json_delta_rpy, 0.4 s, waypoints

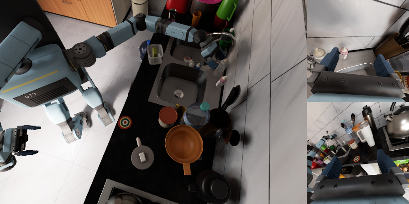R 444 -44 1192, 49 87 -7, 82 -48 -32, 94. L 453 958 1151, 84 31 -44, 40 -91 12, 94. Camera 768 356 1871, -33 19 -92, 47 88 1

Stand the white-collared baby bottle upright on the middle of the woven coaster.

{"right": {"position": {"x": 0.1, "y": -0.1, "z": 0.2}, "rotation": {"roll": 0.1, "pitch": 0.0, "yaw": 0.0}}, "left": {"position": {"x": -62.6, "y": 88.9, "z": -69.2}, "rotation": {"roll": 0.7, "pitch": 15.3, "yaw": 22.6}}}
